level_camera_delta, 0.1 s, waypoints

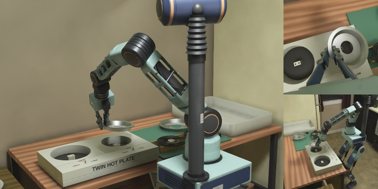R -193 574 1776, -5 89 46, 86 -20 47, 13. Base. Camera 741, -1 24 97, 100 3 0

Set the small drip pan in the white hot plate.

R497526499501500499487 B500500500
